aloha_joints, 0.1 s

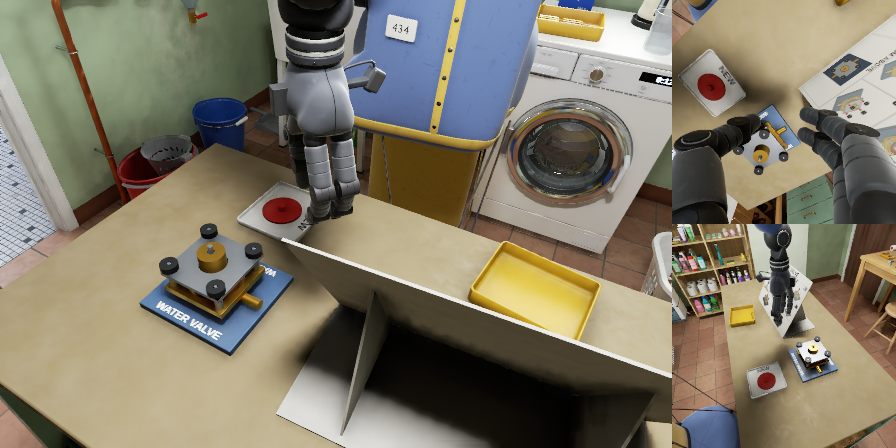R joints 130 22 -114 113 -68 31 134, 662 -24 193, 0 0 -100, 71 70 0, 50, tips 0 -43 177, 15 30 178, -15 30 178. Torso joints 580. Camera 1090 160 552, -71 -25 -66, -36 93 3
[2.269, 0.384, -1.992, 1.973, -1.192, 0.534, 2.343, 0.33, 0.000, -0.043, 0.177, 0.015, 0.030, 0.178, -0.015, 0.030, 0.178, 0.580]

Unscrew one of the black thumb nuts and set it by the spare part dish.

[2.275, 0.458, -2.034, 1.989, -1.212, 0.518, 2.387, 0.24, 0.000, -0.031, 0.177, 0.015, 0.026, 0.178, -0.015, 0.026, 0.178, 0.579]
